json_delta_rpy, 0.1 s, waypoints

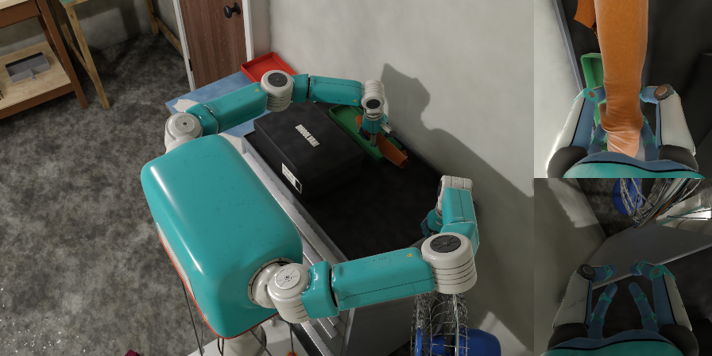R 523 -246 1065, 1 -1 -100, -37 93 -1, 28, tips 0 -20 123, 21 0 123, 0 21 123, -21 0 123. L 647 170 1030, 20 0 -98, -68 -72 -14, 30, tips 0 24 123, 17 0 122, 0 -20 121, -22 0 121. Base. Camera -229 -694 2277, 30 56 -77, 86 -51 -4

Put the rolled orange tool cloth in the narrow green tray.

{"right": {"position": {"x": -0.2, "y": 0.4, "z": -0.3}, "rotation": {"roll": 0.0, "pitch": 0.0, "yaw": -0.6}, "thumb": {"thumb_x": 0.0, "thumb_y": -1.5, "thumb_z": 0.1}, "index": {"index_x": -0.3, "index_y": 0.0, "index_z": -0.1}, "middle": {"middle_x": 0.0, "middle_y": -0.1, "middle_z": 0.0}, "ring": {"ring_x": -0.4, "ring_y": 0.0, "ring_z": 0.3}}, "left": {"position": {"x": 8.4, "y": 76.0, "z": -2.5}, "rotation": {"roll": 0.2, "pitch": -2.7, "yaw": 0.0}, "grip": 0.13, "thumb": {"thumb_x": 0.0, "thumb_y": -4.9, "thumb_z": -1.3}, "index": {"index_x": -8.5, "index_y": 0.0, "index_z": -3.6}, "middle": {"middle_x": 0.0, "middle_y": 3.7, "middle_z": -1.4}, "ring": {"ring_x": 3.7, "ring_y": 0.0, "ring_z": -1.6}}, "base": {"forward": -0.1, "left": 0.0, "turn_left": 0.0}}
